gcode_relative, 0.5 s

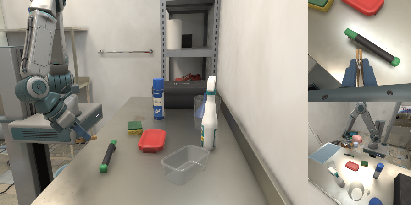R 297 -284 998, 44 41 -79, 67 -74 -1, 11. Camera 626 -960 1306, -13 95 -27, 99 13 -2

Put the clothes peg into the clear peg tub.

G91 G1 X95.4 Y-30.5 Z32.0 A-1.8 B2.3 C-0.9 S0.1
